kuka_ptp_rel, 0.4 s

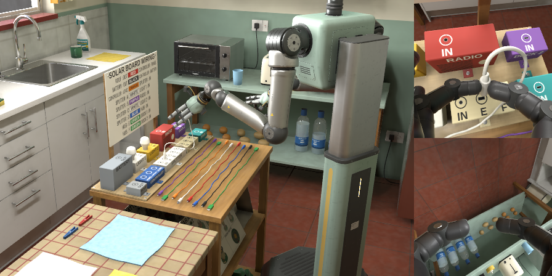R joints 28 18 -73 115 -16 -100 60, 434 21 133, 57 -6 -82, 74 48 48, 27, tips 0 -24 129, 23 103 129, 0 21 131, -23 103 129. L joints -10 5 17 120 -7 -67 105, 537 405 162, 67 24 -70, 35 -94 1, 5, tips 0 14 129, 23 -77 145, 0 -9 132, -23 -79 145. Torso joints 852. Base. Camera -1349 1542 947, 77 -52 -37, -56 -83 1

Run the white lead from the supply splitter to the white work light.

R: PTP_REL {A1 -0.05, A2 0.03, A3 0.09, A4 0.09, A5 0.00, A6 -0.02, A7 -0.07}
R: GRIP(26.9)
L: PTP_REL {A1 -0.43, A2 11.40, A3 -3.44, A4 -1.87, A5 16.35, A6 -4.84, A7 5.16}
L: GRIP(0.0)
